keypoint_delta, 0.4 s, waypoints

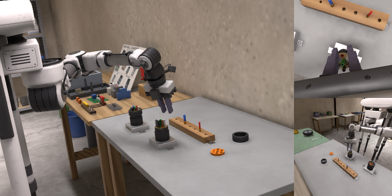R 31 416 1391, 20 94 27, 81 0 -59, 19. Base. Camera 1408, -3 25 97, 99 11 0

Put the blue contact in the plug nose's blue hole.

R562512602 B500500500
